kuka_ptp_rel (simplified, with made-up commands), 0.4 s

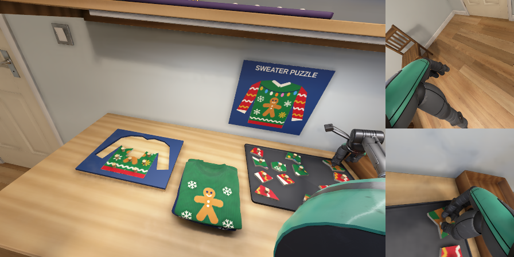R joints -12 62 55 47 34 -59 26, 185 -894 28, 0 0 -100, 9 -100 0, 6, tips 15 34 125, 24 55 126, 6 56 126, -10 40 66, -21 39 60. L joints -16 36 65 132 54 -99 8, 300 520 166, 1 -1 -100, -91 -41 0, 96, tips 15 12 123, 21 -106 124, 4 -106 125, -13 -107 122, -28 -104 102. Torso joints 226. Base. Head -34 27. Camera 141 -51 495, 66 -50 -56, -55 -83 8

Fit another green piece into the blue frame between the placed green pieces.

R: PTP_REL {A1 -0.68, A2 0.19, A3 1.16, A4 0.93, A5 -0.07, A6 -1.11, A7 -0.06}
R: GRIP(0.0)
R: SET_thumb({thumb_x -0.1, thumb_y 6.2, thumb_z -0.7})
R: SET_index({index_x -0.6, index_y 1.6, index_z -0.6})
R: SET_middle({middle_x 0.0, middle_y -3.2, middle_z -1.0})
R: SET_ring({ring_x 0.9, ring_y -0.1, ring_z -2.6})
R: SET_little({little_x -0.3, little_y 0.0, little_z -3.5})
